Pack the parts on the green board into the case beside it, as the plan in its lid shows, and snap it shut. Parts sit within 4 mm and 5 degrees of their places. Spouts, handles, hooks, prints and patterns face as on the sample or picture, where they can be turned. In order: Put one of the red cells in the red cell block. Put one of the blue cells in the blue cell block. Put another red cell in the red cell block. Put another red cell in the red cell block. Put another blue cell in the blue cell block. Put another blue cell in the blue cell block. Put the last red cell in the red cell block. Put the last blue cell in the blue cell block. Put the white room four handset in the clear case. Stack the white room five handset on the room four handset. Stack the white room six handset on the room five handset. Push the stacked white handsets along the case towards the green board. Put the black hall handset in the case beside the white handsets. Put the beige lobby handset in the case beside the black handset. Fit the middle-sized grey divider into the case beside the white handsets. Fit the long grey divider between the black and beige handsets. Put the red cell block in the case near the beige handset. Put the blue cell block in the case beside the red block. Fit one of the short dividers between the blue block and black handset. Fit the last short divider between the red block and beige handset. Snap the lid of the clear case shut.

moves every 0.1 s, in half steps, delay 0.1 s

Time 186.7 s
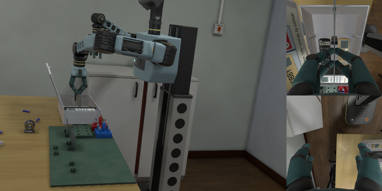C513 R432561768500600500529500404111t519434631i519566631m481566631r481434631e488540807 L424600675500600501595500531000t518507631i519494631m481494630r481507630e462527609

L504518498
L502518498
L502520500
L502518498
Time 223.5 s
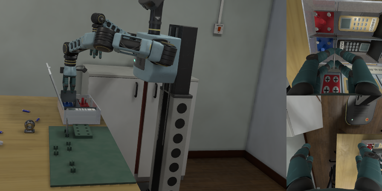C513 R432561768500600500529500404111t519434631i519566631m481566631r481434631e488540807 L411601681499600501535501406000t518508630i519495631m481494631r481507631e460526624

L504518500
L504518500
L504518498
L504518498
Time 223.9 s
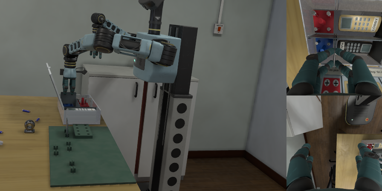C513 R432561768500600500529500404111t519434631i519566631m481566631r481434631e488540807 L411604681499600501535501406000t518508630i519495631m481494631r481507631e460527625

L504518500
L504518500
L504518500
L504518500
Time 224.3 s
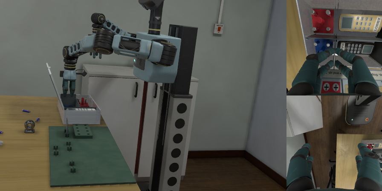C513 R432561768500600500529500404111t519434631i519566631m481566631r481434631e488540807 L411606681499600501535501406000t518508630i519495631m481494631r481507631e460528625

L504518500
L504518500
L504518498
L504518498
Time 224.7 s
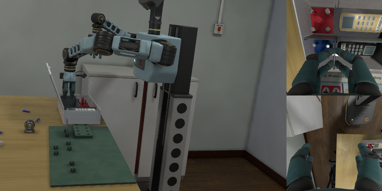C513 R432561768500600500529500404111t519434631i519566631m481566631r481434631e488539807 L411609681499600501535501406000t518508630i519495631m481494631r481507631e460530626

L504518498t500487494r500476485
L504518500
L504518500
hold
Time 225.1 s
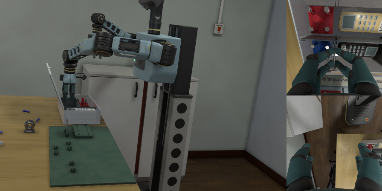C513 R432561768500600500529500404111t519434631i519566631m481566631r481434631e488540807 L411611681499600501535501406000t518508630i519495631m481494631r481507631e460531626

L504506498
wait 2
Lt500488495i500520488m500522487r500478487
Lt500495498i500510495m500510495r500490495
Lt500501500i500499500m500499500r500501500
Lt500503500i500497500m500497500r500503500
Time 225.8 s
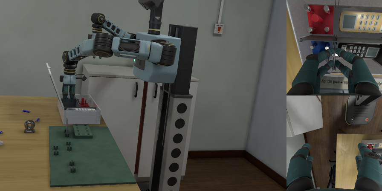C513 R432561768500600500529500404111t519434631i519566631m481566631r481434631e488540807 L411612681499600501535501406000t518509630i519494631m481493631r481508631e460532626

Lt500504500i500496500m500496500r500504500
L502500500t500507500i500491500m500492500r500507500
Lt500505501
hold
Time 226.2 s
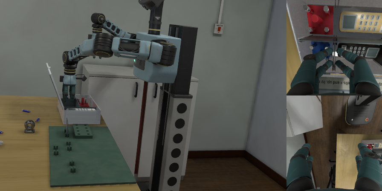C513 R432561768500600500529500404111t519434631i519566631m481566631r481434631e488540807 L411612681499600501535501406013t518515630i519486631m481486631r481514631e460532626

Lm500498500
L502482498i500499500r500501500
L502458498
L506442490
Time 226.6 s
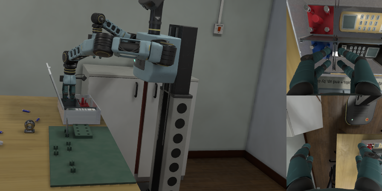C513 R432561768500600500529500404111t519434631i519566631m481566631r481434631e488540807 L411610681499600501535501406016t518516631i519484631m481484631r481516631e460531626

L510436478500504500500
L516448464500512500500
L518466454500524500500
L527482432500540500500
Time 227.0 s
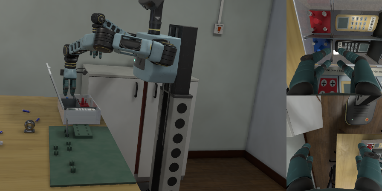C513 R432561768500600500529500404111t519434631i519566631m481566631r481434631e488540807 L413602677499600501531501405016t518516631i519484631m481484631r481516631e461525620

L535492404500554500500
L545496374500566500500
L553498352500576500500
L557498338500584500500
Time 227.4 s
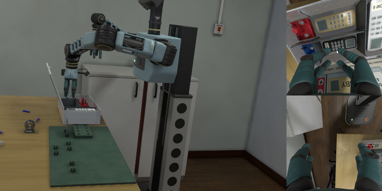C513 R432561768500600500529500404111t519434631i519566631m481566631r481434631e488540807 L418601661499600502500502400016t518516631i519484631m481484631r481516631e465522603

L561500332498586498500
L561500332498588498500e583494373
L559500332498590498500e593494383
L553500344498590498500
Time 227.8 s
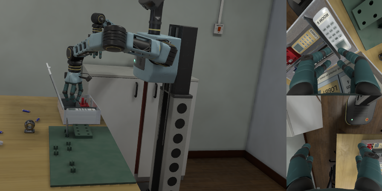C513 R432561768500600500529500404111t519434631i519566631m481566631r481434631e489540807 L426601636499600502456501410016t518516631i519484631m481484631r481516631e477520583

L545500356498590500500
L535500362498580500500
L527500358498570500500
L513500354498564500500
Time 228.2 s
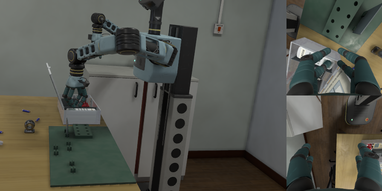C513 R432561768500600500529500404111t519434631i519566631m481566631r481434631e489540807 L432601615500600502422501437016t518516631i519484631m481484631r481516631e490522570

L501500352496562500500
L493502372496558500500
L491502400496552500500
L493510430498538500500
